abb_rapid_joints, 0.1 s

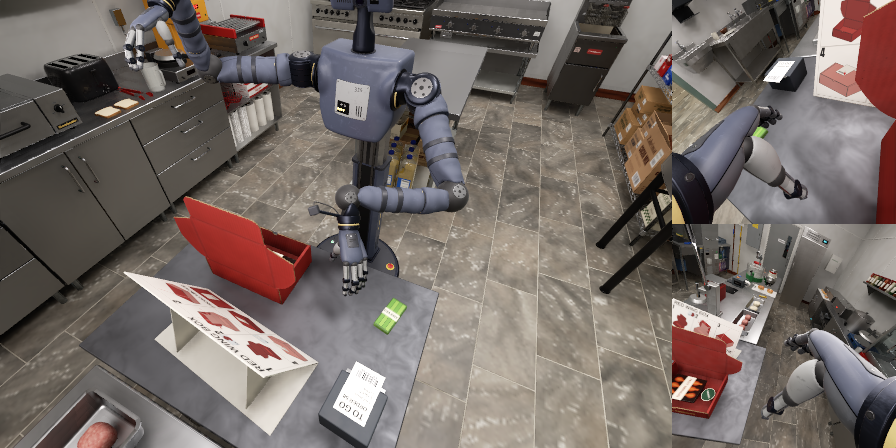R joints 85 59 -25 97 76 -101 36, 520 -360 562, 23 29 -93, 97 -8 21, 96, tips 15 -12 123, 21 106 124, 4 106 125, -13 107 122, -28 104 102. L joints 44 38 -58 105 15 -93 103, 583 220 110, 22 -13 -97, -65 -76 -5, 96, tips 15 16 121, 21 -110 121, 4 -111 123, -12 -111 119, -28 -108 99. Torso joints 822. Base. Camera 1053 475 845, -62 -35 -70, -50 87 0
T_ROB_R: MoveAbsJ [85.3,59.2,-25.0,96.9,75.8,-101.2,35.7], vmax, fine, tool0;
T_ROB_R: g_MoveTo 96.0;
T_ROB_R: Set_thumb [15.0,-12.1,123.1];
T_ROB_R: Set_index [21.1,105.7,124.2];
T_ROB_R: Set_middle [3.9,106.3,125.3];
T_ROB_R: Set_ring [-12.5,106.7,121.6];
T_ROB_R: Set_little [-28.1,104.4,102.2];
T_ROB_L: MoveAbsJ [44.4,38.2,-57.7,104.8,14.9,-93.1,103.5], vmax, fine, tool0;
T_ROB_L: g_MoveTo 96.0;
T_ROB_L: Set_thumb [14.9,16.3,120.8];
T_ROB_L: Set_index [21.4,-110.2,121.5];
T_ROB_L: Set_middle [4.1,-110.9,122.9];
T_ROB_L: Set_ring [-12.4,-111.2,119.0];
T_ROB_L: Set_little [-28.1,-107.8,99.2];
Set_torso [821.5];
Set_base [0.0,0.0,0.0];

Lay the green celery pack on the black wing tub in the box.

T_ROB_R: MoveAbsJ [85.4,59.2,-25.1,96.9,75.8,-101.3,35.7], vmax, fine, tool0;
T_ROB_R: Set_thumb [14.9,-12.0,123.1];
T_ROB_R: Set_index [21.1,105.6,124.3];
T_ROB_L: MoveAbsJ [42.8,41.1,-55.2,103.6,15.4,-96.0,107.8], vmax, fine, tool0;
T_ROB_L: Set_thumb [14.9,16.4,120.8];
T_ROB_L: Set_index [21.4,-111.0,121.1];
T_ROB_L: Set_middle [4.1,-111.0,123.1];
T_ROB_L: Set_ring [-12.4,-111.0,119.0];
T_ROB_L: Set_little [-28.3,-108.6,98.9];
